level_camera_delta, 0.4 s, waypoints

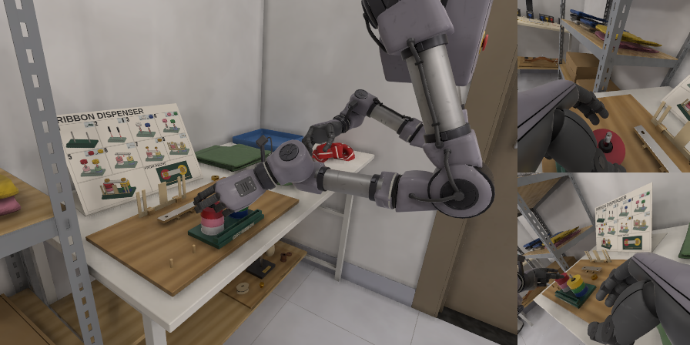R 197 262 933, -22 50 -84, -97 0 26, 29, tips 15 25 125, 22 69 126, 5 69 125, -13 70 122, -33 70 109. L -101 327 667, -54 66 52, 70 1 72, 66, tips 15 -6 125, 24 -87 126, 5 -87 126, -12 -42 60, -27 -39 55. Base. Camera 437, 1 35 94, 100 -3 0

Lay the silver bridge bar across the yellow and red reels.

R500500500t500500500i500500500m500499500r500500500l500500500 L475469511487527499487t500492500i499507500m500508500r500502506l500501505 B500500500
